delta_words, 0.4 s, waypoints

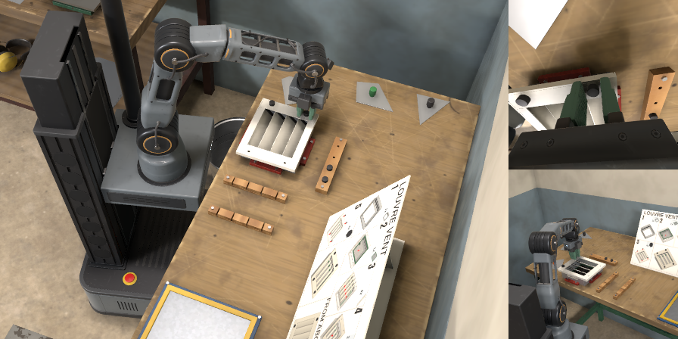R 153 1320 1129, 0 100 -1, 93 0 -37, 22. Base. Camera 1386, 1 82 58, 100 -1 0

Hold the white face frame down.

R right 10 up 20 near 25 tipaway 0 open 10 B500500500
